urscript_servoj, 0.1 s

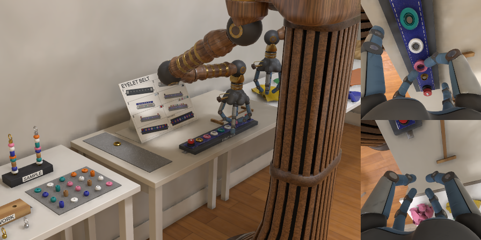R joints 107 90 -122 137 65 -69 104, 318 -497 146, 0 0 -100, 37 -93 0, 42, tips 0 -31 179, 31 1 179, 0 31 179, -31 0 179. L joints -1 58 -103 104 56 -87 -44, 350 -210 42, 0 0 -100, 89 45 0, 29, tips 0 25 163, 121 0 175, 0 -24 163, -116 0 177. Torso joints 480. Base. Camera -726 1727 942, 55 -75 -38, -81 -59 1
servoj([1.8654, 1.5746, -2.1332, 2.3969, 1.1327, -1.1995, 1.8068]) # right
rq_move(201) # right
set_thumb([0.000, -0.031, 0.179]) # right
set_index([0.031, 0.001, 0.179]) # right
set_middle([0.000, 0.031, 0.179]) # right
set_ring([-0.031, 0.000, 0.179]) # right
servoj([-0.0256, 1.0114, -1.7946, 1.8076, 0.9708, -1.5136, -0.7620]) # left
rq_move(217) # left
set_thumb([0.000, 0.025, 0.163]) # left
set_index([0.121, 0.000, 0.175]) # left
set_middle([0.000, -0.024, 0.163]) # left
set_ring([-0.116, 0.000, 0.177]) # left
set_torso([0.480])
set_base([0.000, 0.000, 0.0000])

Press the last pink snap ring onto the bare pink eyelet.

set_thumb([0.000, -0.030, 0.178]) # right
set_ring([-0.030, 0.000, 0.179]) # right
servoj([-0.0255, 1.0067, -1.7989, 1.7998, 0.9652, -1.5064, -0.7657]) # left
rq_move(237) # left
set_thumb([0.000, 0.019, 0.159]) # left
set_index([0.120, 0.000, 0.176]) # left
set_middle([-0.001, -0.014, 0.157]) # left
set_ring([-0.117, 0.000, 0.176]) # left
set_base([0.000, 0.000, -0.0002])
